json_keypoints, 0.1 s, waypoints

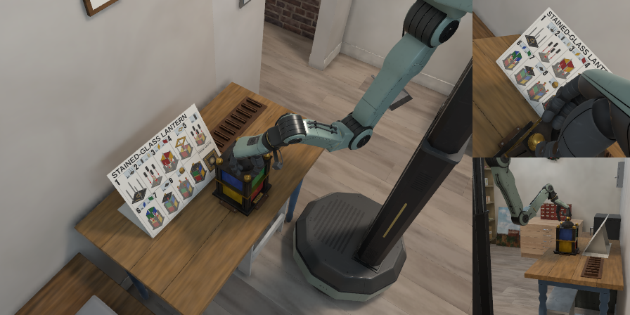R 379 474 244, 0 0 -100, 96 28 0, 30, tips 19 32 149, 31 80 149, 8 81 150, -13 48 80. Base. Camera -16 1113 1285, 34 -51 -79, -82 -57 1
{"arm": {"points": [379.1, 473.4, 364.1, 355.1, 467.0, 244.1, 402.7, 480.9, 244.1], "thumb": [19.3, 31.7, 148.9], "index": [30.7, 80.2, 149.4], "middle": [8.3, 80.6, 150.0], "ring": [-13.2, 48.1, 79.7]}, "base": [0.0, 0.0, 0.000]}

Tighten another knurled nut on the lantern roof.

{"arm": {"points": [395.2, 476.5, 372.0, 371.6, 471.2, 251.8, 420.5, 484.4, 252.3], "thumb": [19.5, 31.6, 148.9], "index": [30.8, 80.3, 149.4], "middle": [8.4, 80.5, 150.0], "ring": [-13.2, 48.1, 79.8]}}
